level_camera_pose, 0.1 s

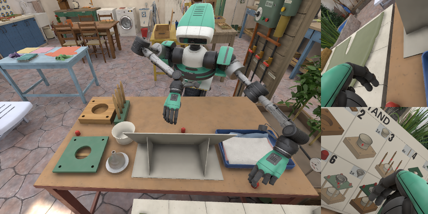R 54 547 559, -5 98 -20, -25 -21 -95, 23, tips 15 28 125, 21 66 125, 4 66 125, -13 66 122, -28 68 110. L 377 630 292, -2 98 -17, 87 10 48, 53, tips 15 -12 124, 24 -81 125, 6 -81 125, -10 -40 66, -21 -39 60. Base. Camera 696, -2 63 77, 100 3 0
R513637390495598480475479405023t500500500i500500500m500500500r500500500l500500500 L594658323498598483587510548053t500500500i500500500m500500500r500500500l500500500 B500500500

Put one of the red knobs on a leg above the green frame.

Rr500499500 L595658323499598482587510548054r500500499
